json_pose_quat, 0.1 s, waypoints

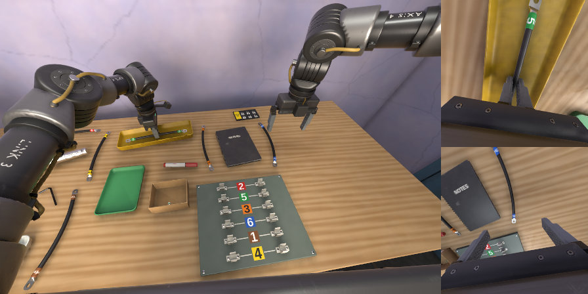R 544 -261 1015, 0 0 -100, 0 -100 0, 110. L 688 263 869, 0 0 -100, -98 -21 0, 10. Base. Camera 129 -4 1390, 66 -4 -75, -6 -100 0
{"right": {"position": [0.544, -0.261, 1.015], "rotation": [0.000, 1.000, 0.000, 0.000], "gripper": 0.110}, "left": {"position": [0.688, 0.263, 0.869], "rotation": [0.000, 0.777, -0.630, -0.002], "gripper": 0.010}, "base": [0.000, 0.000, 0.000]}

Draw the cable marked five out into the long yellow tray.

{"left": {"position": [0.688, 0.263, 0.870], "rotation": [0.000, 0.773, -0.634, -0.003], "gripper": 0.020}, "base": [0.001, 0.000, 0.000]}
